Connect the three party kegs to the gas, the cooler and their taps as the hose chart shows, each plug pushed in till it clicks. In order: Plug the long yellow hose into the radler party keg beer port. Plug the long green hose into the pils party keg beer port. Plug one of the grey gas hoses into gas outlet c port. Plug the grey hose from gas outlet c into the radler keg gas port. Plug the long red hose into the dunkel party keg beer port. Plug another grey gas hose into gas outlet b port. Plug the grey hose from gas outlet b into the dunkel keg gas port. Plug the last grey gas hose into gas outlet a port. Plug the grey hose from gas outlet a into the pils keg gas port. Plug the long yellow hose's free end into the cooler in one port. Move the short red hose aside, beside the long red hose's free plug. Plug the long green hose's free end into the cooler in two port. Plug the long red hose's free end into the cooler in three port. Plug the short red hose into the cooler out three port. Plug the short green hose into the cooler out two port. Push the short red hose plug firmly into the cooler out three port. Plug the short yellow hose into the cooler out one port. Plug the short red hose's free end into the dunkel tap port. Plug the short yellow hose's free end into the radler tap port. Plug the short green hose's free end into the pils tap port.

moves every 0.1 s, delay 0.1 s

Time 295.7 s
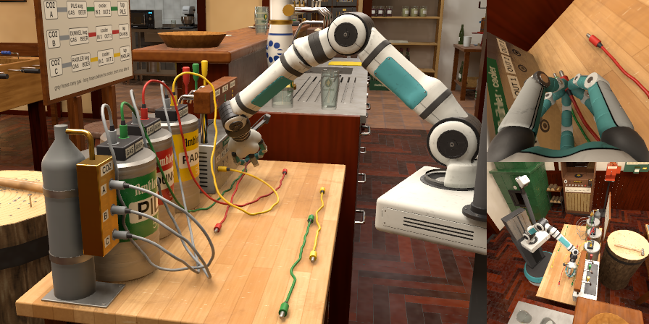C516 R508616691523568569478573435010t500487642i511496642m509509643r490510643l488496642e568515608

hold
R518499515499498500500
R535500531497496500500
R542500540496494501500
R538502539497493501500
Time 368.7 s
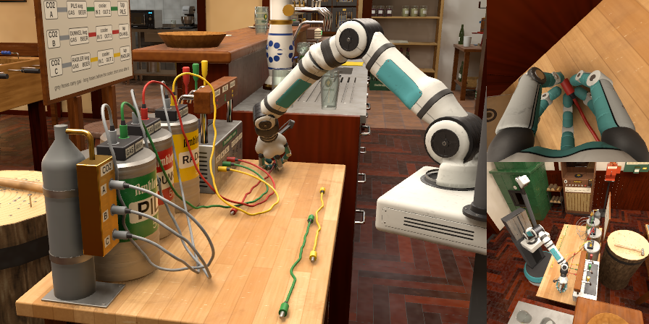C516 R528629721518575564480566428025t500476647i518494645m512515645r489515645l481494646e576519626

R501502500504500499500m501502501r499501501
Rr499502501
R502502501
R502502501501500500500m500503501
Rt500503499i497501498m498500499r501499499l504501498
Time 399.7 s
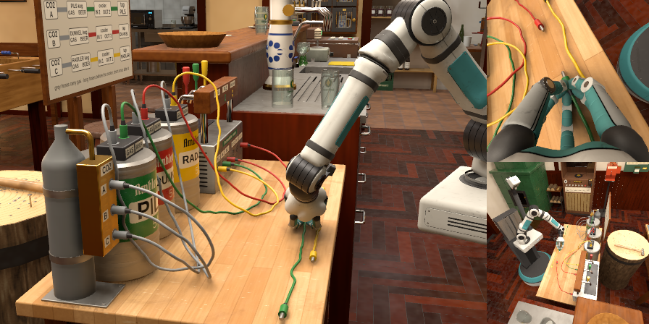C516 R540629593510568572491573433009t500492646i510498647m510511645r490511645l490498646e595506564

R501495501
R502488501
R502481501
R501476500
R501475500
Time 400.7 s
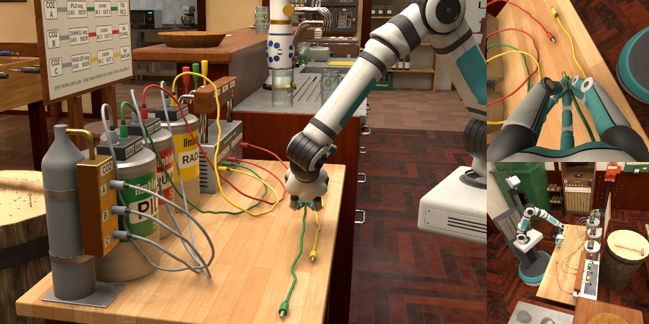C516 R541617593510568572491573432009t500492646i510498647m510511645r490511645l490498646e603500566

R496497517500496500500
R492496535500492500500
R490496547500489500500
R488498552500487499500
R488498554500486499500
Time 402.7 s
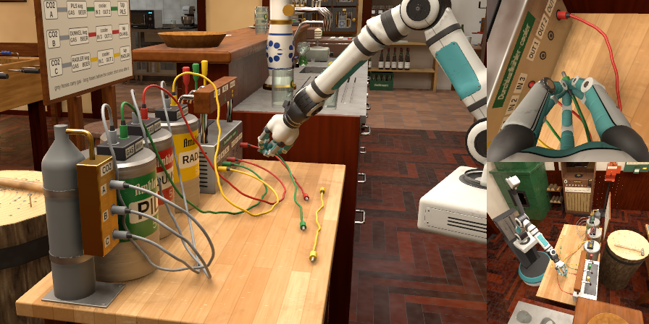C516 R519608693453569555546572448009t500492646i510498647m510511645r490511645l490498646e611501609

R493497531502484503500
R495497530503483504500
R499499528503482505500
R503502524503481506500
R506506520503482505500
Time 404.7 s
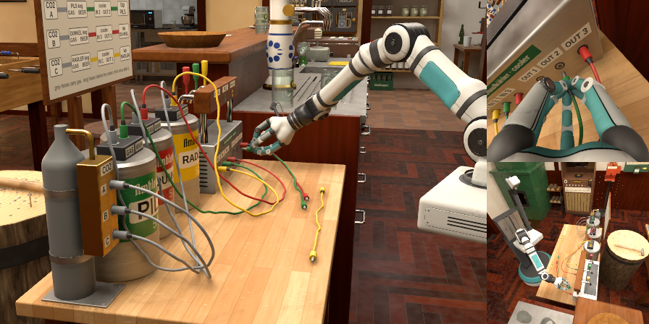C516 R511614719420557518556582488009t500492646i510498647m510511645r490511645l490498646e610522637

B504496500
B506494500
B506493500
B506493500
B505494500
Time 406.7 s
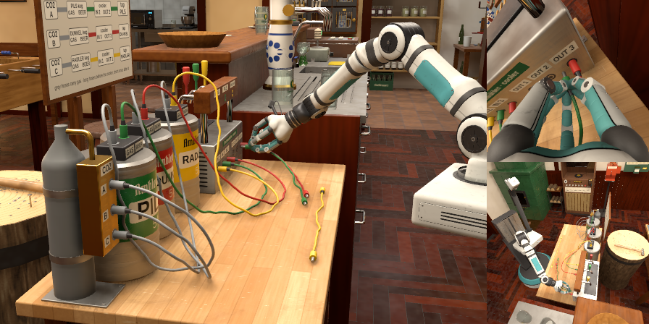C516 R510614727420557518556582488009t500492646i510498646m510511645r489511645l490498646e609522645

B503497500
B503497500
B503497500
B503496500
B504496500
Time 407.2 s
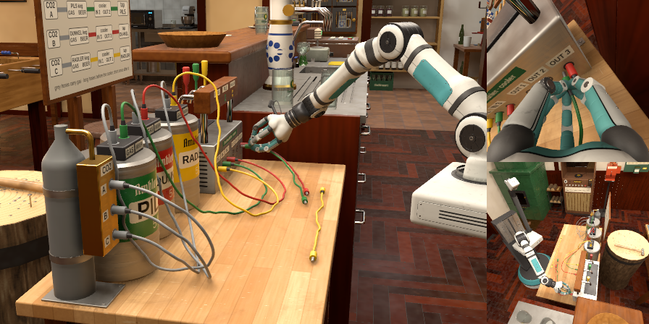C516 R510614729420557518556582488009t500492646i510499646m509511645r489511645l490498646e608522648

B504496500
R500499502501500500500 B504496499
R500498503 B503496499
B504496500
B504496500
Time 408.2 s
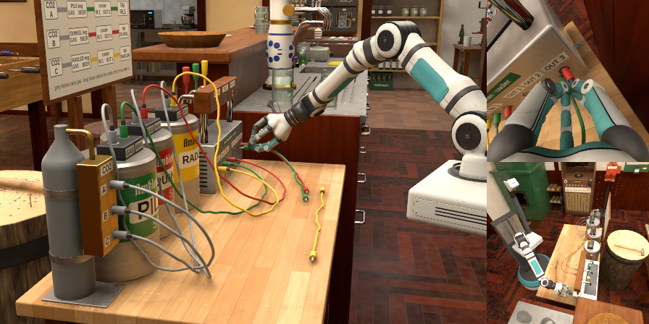C516 R510614732420558516556582488009t500495644i507502644m506513645r486512646l487497648e608521653

Ri483501489 B504496499
B503496500
Rr520482485 B503496500
Rm498483491 B503497500
B503497500
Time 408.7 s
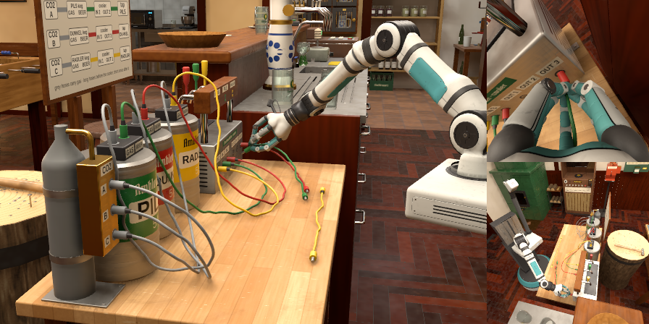C516 R510614735420558516557581488013t500496644i504504642m500514643r481515648l490498646e608521656

Rt500509494 B503497500
B503497500
B503497499
B503497499
B503497500
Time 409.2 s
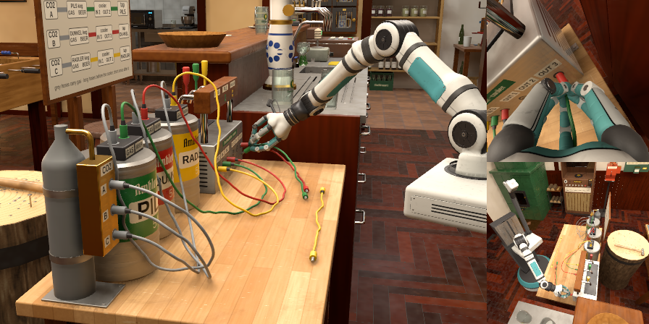C516 R510614736420558515557581488014t500496643i502505641m498515643r479516649l489499647e607521658

Ri488498493
B502498499
B502498499
hold
B501499500
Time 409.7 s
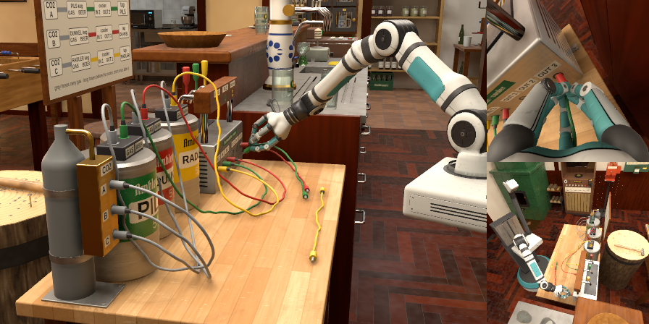C516 R510614737420558514557581488016t500496643i501506640m496516642r478517649l488500647e607521659

B501499500
hold
B500499499
B502497499
Rt500509494i490497494l524503485 B509490500
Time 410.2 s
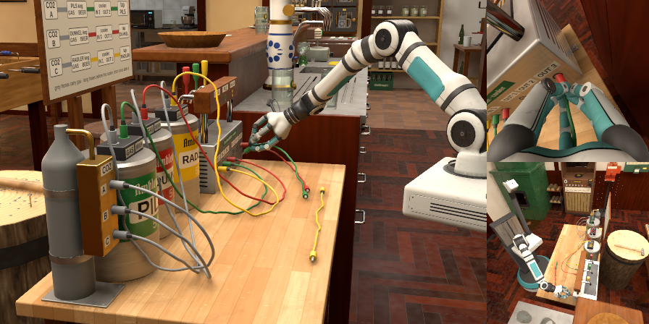C516 R510614737420558514557581488016t500496644i500506640m496516642r477517649l487500647e608521660

Rt500505497i496495499m506486497r522484488l519501490 B515484500
Rt500501500i502493503m511491501r520488492l515498494 B516483499
R498504504500500500500t500500501i503492504m515491502r521488492l521496493 B498502500
Rt500501500i502493503
Rm518492503
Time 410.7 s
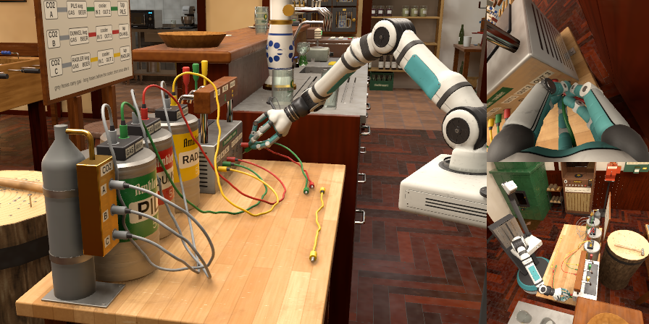C516 R511614741419558507557581486023t500494645i501505641m488516640r473518650l475502650e608520666

Rt500505497i498496500m513494503r519492492l515502493
Rt500504498i498496500m512494503r517492493
hold
hold
Ri499496500l514501494
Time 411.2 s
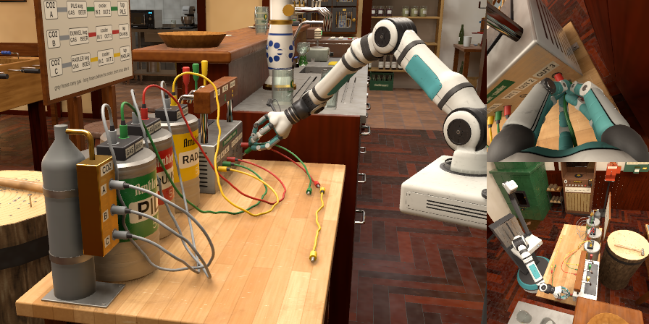C516 R511614738419558509557581488017t500492646i502504642m493514640r478515650l485499648e608519663

Rt500505497
hold
R500501501500500500500
hold
Ri498496500m511493502r517492492l513502494
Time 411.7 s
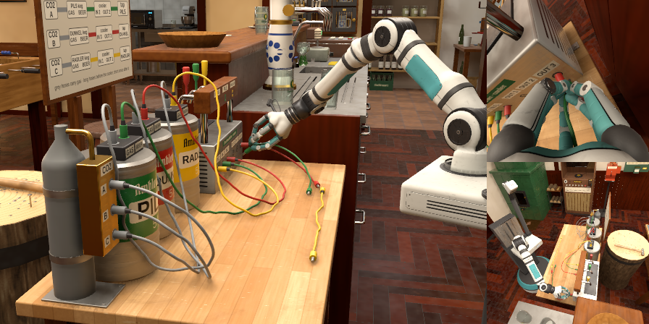C516 R511614737419558509557581487016t500492646i503504642m494513640r479515650l487498648e608519663

Rm511494503r516493493l511502494
Rt500505497
hold
hold
hold
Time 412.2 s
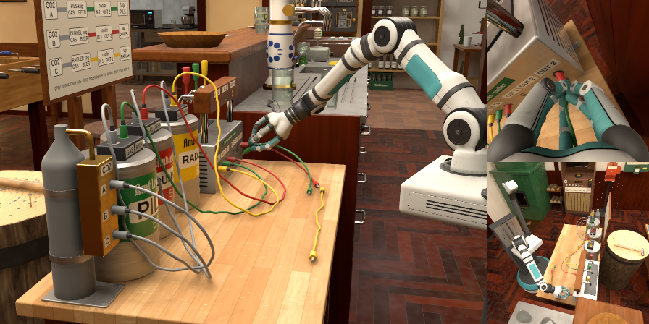C516 R511614737419558508557581487016t500492646i503503642m494513640r479514649l488497648e608519663

hold
hold
hold
hold
hold
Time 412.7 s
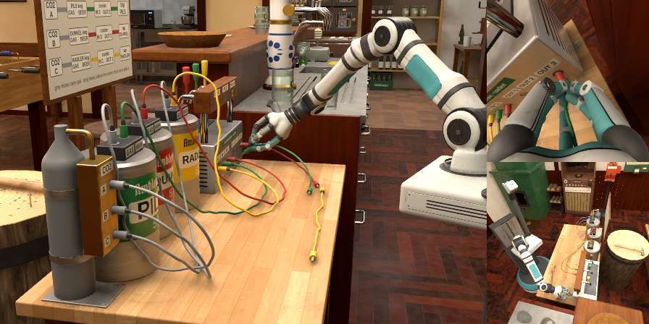C516 R511615737419558509557581487016t500492646i503503642m494513640r479514650l488497648e608519663

hold
hold
hold
hold
hold
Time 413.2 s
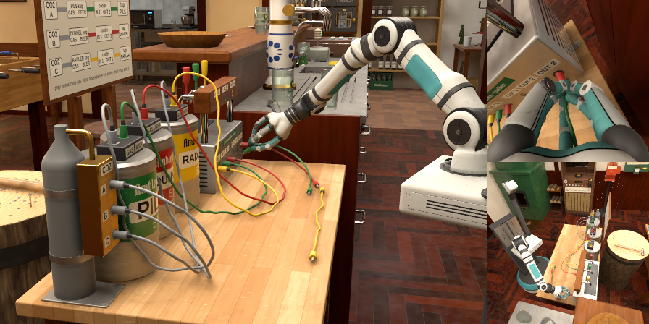C516 R511615737419558509557581487016t500492646i503503642m494513640r479514650l488497648e608519663

hold
hold
hold
hold
hold
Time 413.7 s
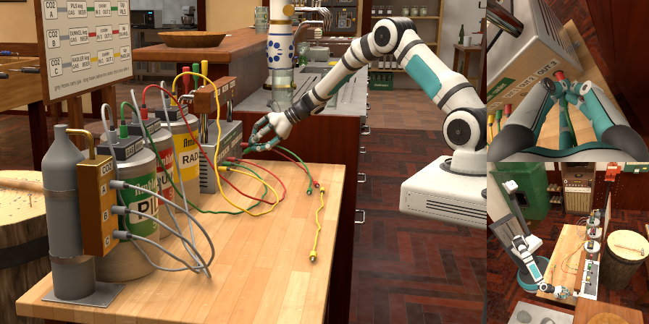C516 R511615737419559509557581487016t500492646i503503642m494513640r479514650l488497648e608519663

hold
hold
hold
hold
hold
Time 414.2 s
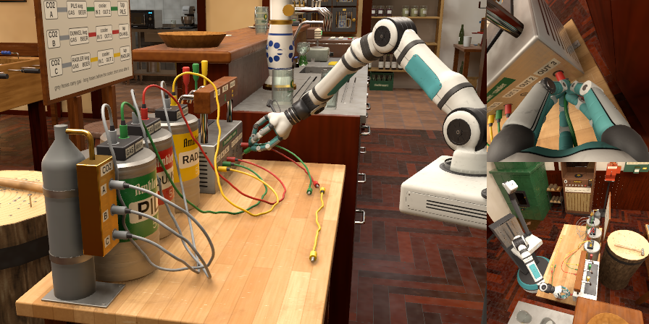C516 R511615737419558509557581487016t500492646i503503642m494513640r479514650l488497648e608519663

hold
hold
hold
hold
hold
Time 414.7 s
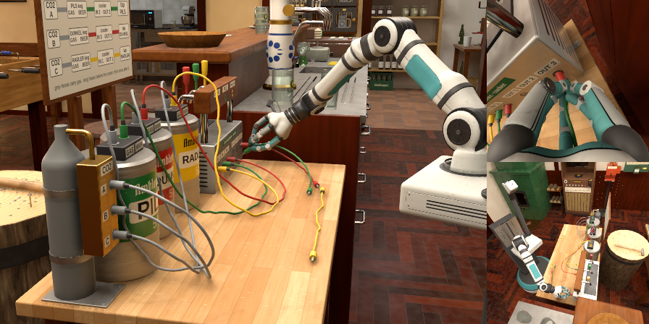C516 R511615737419558509557581487016t500492646i503503642m494513640r479514650l488497648e608519663

hold
hold
hold
hold
hold
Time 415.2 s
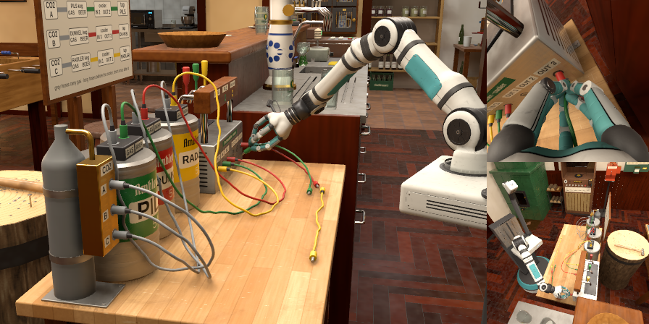C516 R511615736419558508557581487016t500492646i503503642m494513640r479514650l488497648e608519663

hold
hold
hold
hold
hold
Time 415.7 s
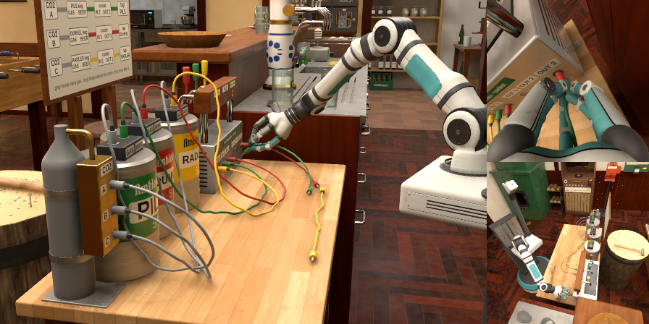C516 R511615736419558508557581487016t500492646i503503642m494513640r479515650l488497648e608519663

hold
R499498502
R499498498
R499497493m510494502r516492492l512503494
R500497487t500506496i496497498m509493501r517491491l512503493
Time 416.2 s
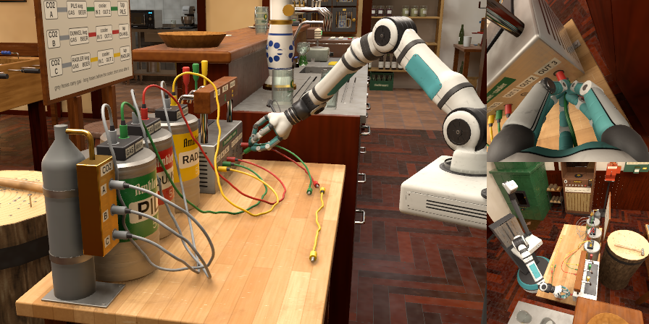C516 R511614736419559509557581487016t500492646i503503642m495513641r479515649l489497647e608518662

R500497481t500507496i494497498m508492501r517490491l513503493
R500497476t500508495i492498496m507492499r517490490l513502492
R500498473t500509495i490499494m505492499r517489490l514503491
R500499472t500509495i485500491m501492498l515504491
R501500476t500506496i488500493m502496500r512493493l512502493
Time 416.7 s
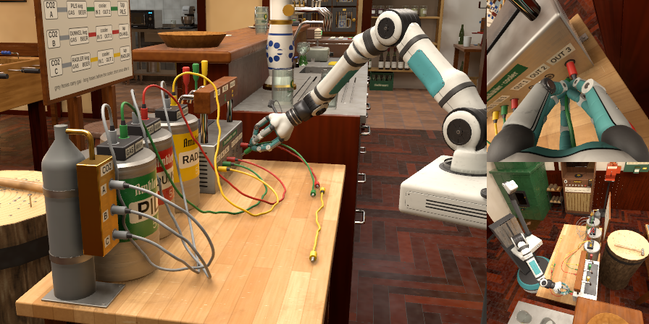C516 R511614727419558510557581488007t500493645i509501646m501508640r485511647l491499646e609513657

R502499482t500503498i492499496m504499502r510496495l508501496
R501499489
R501499496
Rt500505498i490499495m504498502r510495495l509501495
Rt500505497i489500494m503497501r511494494l511502494
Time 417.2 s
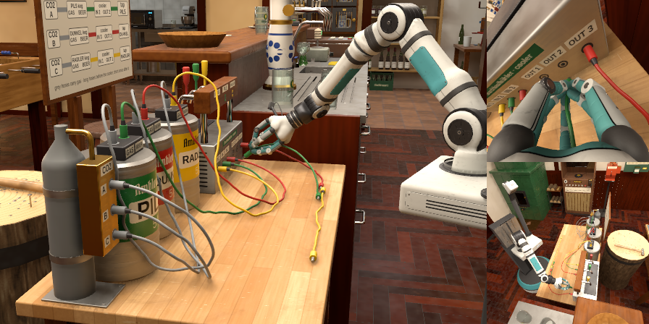C516 R511614718419558510557581488007t500493645i510501646m501509641r485512647l490499646e609509653

Rt500506496i488500493m502496500r512493493l512502493
Rt500504498i491499496m504499502r510496495l509501496
hold
hold
Rl509501495
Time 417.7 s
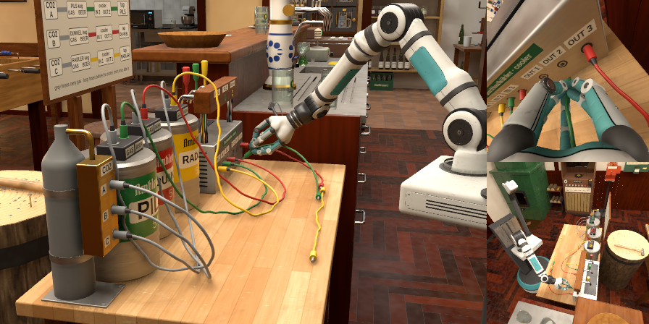C516 R511614718419558510557581488007t500493646i510500647m502509641r485512647l490499647e609509653

Ri491500495r509495495
hold
R501493500500502501500
R502481501501505502500
R503467502502509503500
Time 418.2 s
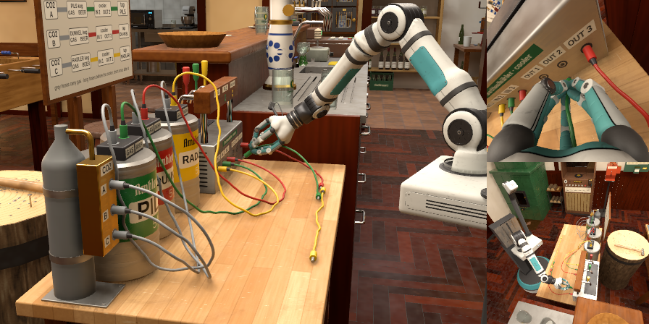C516 R511613719419558510557581487007t500493646i510500647m502509641r486512647l490499647e609509652

R504456502502511505500
R504450501502510505500
R503448500502506504500
R503446499502503503500
R504445498502501502500
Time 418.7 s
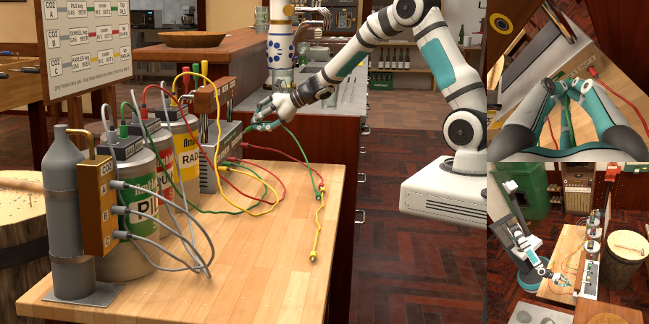C516 R512590720418551525548586482007t500493646i510500647m502509641r486512647l490499647e617498641

R504443497502501501500
R504443497502500501500
R505444496
R506446494501499500500
R507447491501498499500
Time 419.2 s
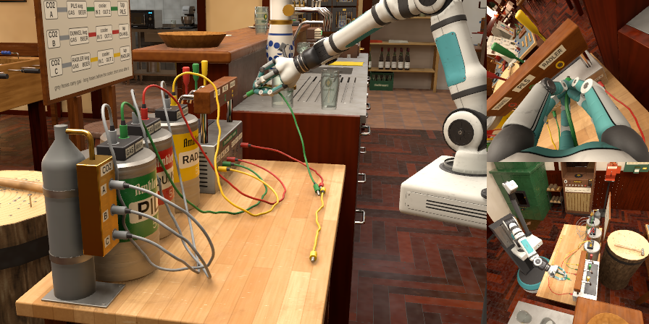C516 R514560718417548528545588484007t500493646i510500647m502509641r486512647l490499647e627491629

R508450485500496498500
R509453481499494497500
R509456477499491496500
R509460471499489495500
R509467463499487495500i490500495
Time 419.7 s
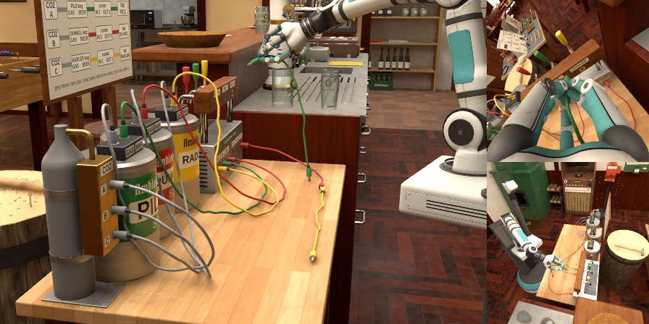C516 R518534709417552520550586489007t500493646i510500647m502509641r486512647l490498647e635487620

R508474455499485495500t500506497i489500494m502497501r510493494l511502494
R505481451499484495500t500507496i488501493m501496499r511492493l512502493
R502486449500483496500t500508496i487501492m500495499r512491492l513503492
R500490448500483496500i486501492m500494499l514503492
R500493447500483497500t500504497i491500495m503498501r509495495l509501495
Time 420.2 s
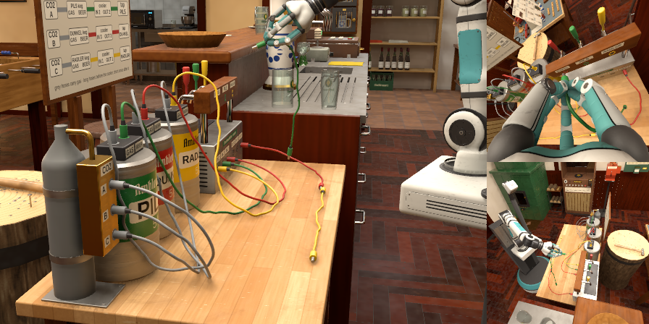C516 R521522685419559498559581503007t500493646i509500647m502509642r486512647l491498647e641486612

R500495446500483498500
R501497447499483499500
R502500450499483499500t500505498m502498501
R503502451499482500500
R504505449499481500500
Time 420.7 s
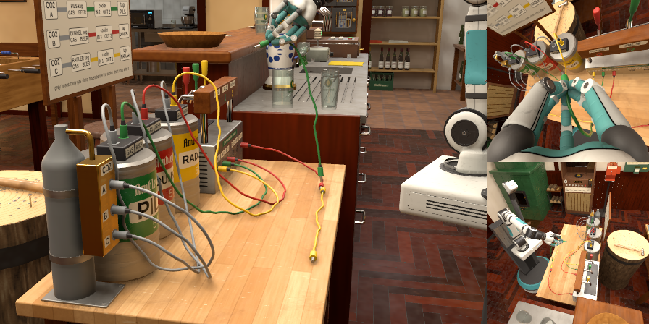C516 R521520656426563475559578521008t500492646i510500647m503509642r486512648l491498647e645485607

R504506447500481500500
R504507446500481500500
R503509447499481500500t500505497
R502510448499482500500
R501511448499483500500
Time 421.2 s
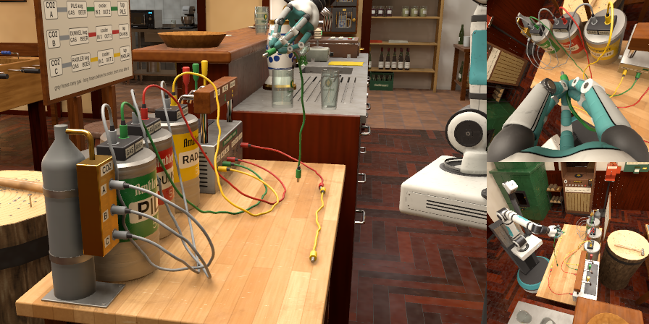C516 R523523627439563452549578540008t500493646i510500647m503509642r486512648l490498647e648485605

R500513449499484500500
R499518452499485500500
R499522455499486501500
R499526458500487501500
R498530459500488500500
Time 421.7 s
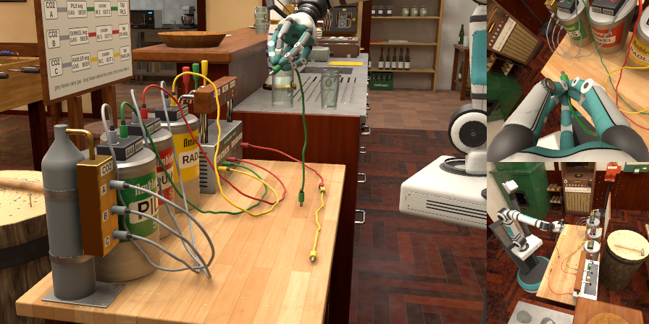C516 R523532600455563437536578552008t500493646i510500647m503509642r486512648l490499647e646485606

R498533459499489500500
R498536460499489500500
R498536462500490500500
R498535464500492500500
R498535466500494500500
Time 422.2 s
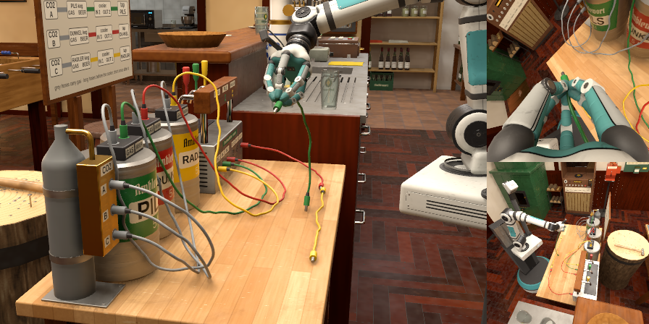C516 R521551577469563429524578558008t500493646i510500647m503509642r486512648l490499647e638486607

R497536465500494500500
R497537465500495500500
R497538465499496500500
R497540466499497501500
R497542468500497501500
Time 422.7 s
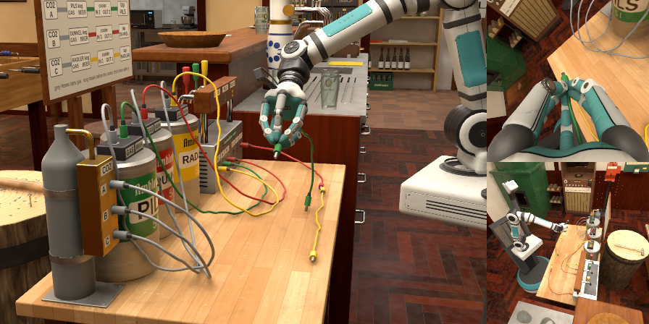C516 R519572558478563426518578560007t500493646i510500647m503509642r486512648l490499647e625488605

R497541470500497500500
R497540472500498500500
R497541473500498500500
R497543472
R496544470500499501500
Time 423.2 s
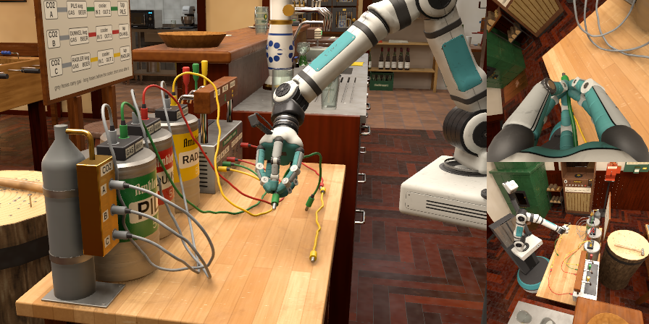C516 R517595541482563425515578561007t500493646i510500647m503509642r486512648l490499647e609494600

R495545470500499501500
R495542472
R495536475
R496528480
R497522484
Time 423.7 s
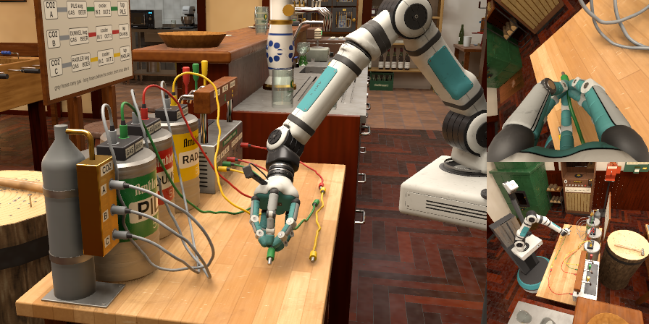C516 R514618525483563424514577562007t500493646i510500647m503509642r486512648l490499647e593505591

R498515489
R500509493
R501504496
hold
hold
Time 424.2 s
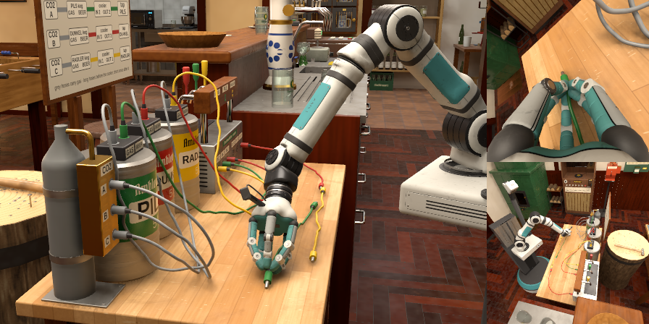C516 R513626520482563424514578562007t500493646i510500647m503509642r486512648l490499647e588510587

hold
hold
hold
R500499501
hold
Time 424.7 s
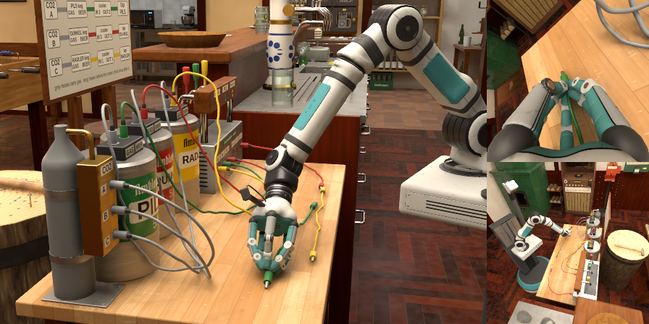C516 R513627520482563424514578562007t500493646i510500647m503509642r486512648l490499647e588510587

R501499501
hold
hold
hold
hold
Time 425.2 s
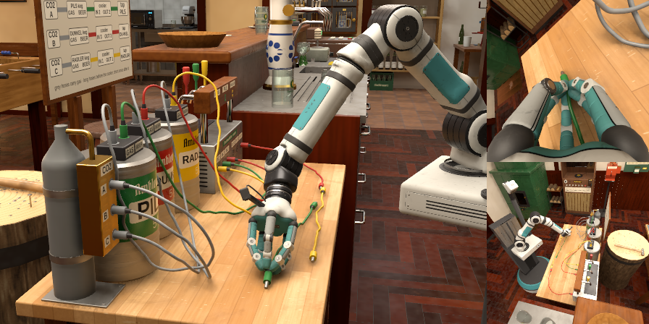C516 R513627520482563424514578561007t500493646i510500647m503509642r486512648l490499647e588510587

hold
hold
hold
hold
hold
